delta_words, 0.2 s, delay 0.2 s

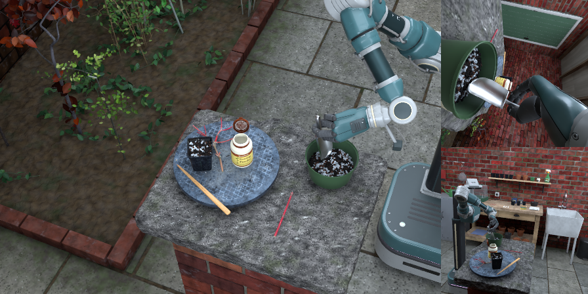R 179 1270 1081, -68 45 58, -68 -11 -72, 6, tips 16 35 124, 24 55 126, 7 57 125, -10 43 56, -22 42 51. Camera 1416, -6 78 63, 100 7 0

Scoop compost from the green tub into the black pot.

R right 3 down 29 near 3 tipnear 3 ccw 1 tipright 2 close 6t502518493i498491496m499493497r500500500l501500501
